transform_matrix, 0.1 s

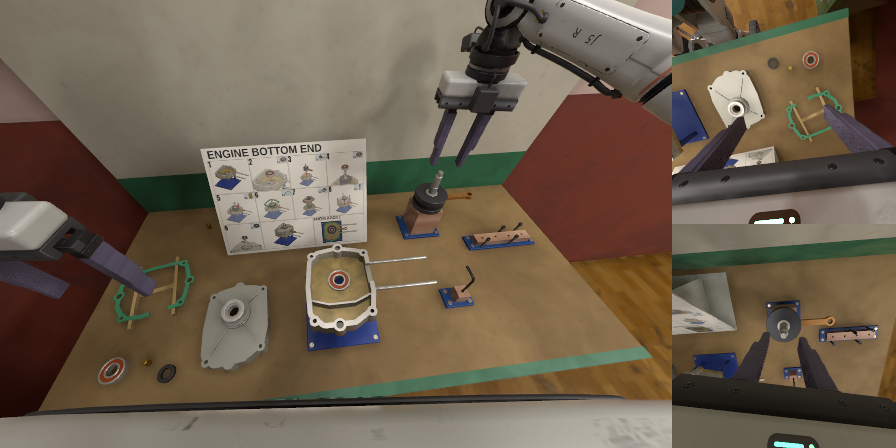R 578 -264 247, 0 0 -100, -12 -99 0, 46. L 298 360 219, 0 0 -100, 0 100 0, 128. Base. Camera 146 -2 550, 63 -1 -77, -2 -100 0
right matrix: 0.992 -0.122 -0.003 0.578 -0.122 -0.992 -0.001 -0.264 -0.003 0.002 -1.000 0.247; gripper: 0.046
left matrix: -1.000 -0.001 0.000 0.298 -0.001 1.000 -0.001 0.360 0.000 -0.001 -1.000 0.219; gripper: 0.128
base: 0.000 0.000 0.000

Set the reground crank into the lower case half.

right matrix: 0.992 -0.123 0.000 0.578 -0.123 -0.992 0.000 -0.263 0.000 0.000 -1.000 0.243
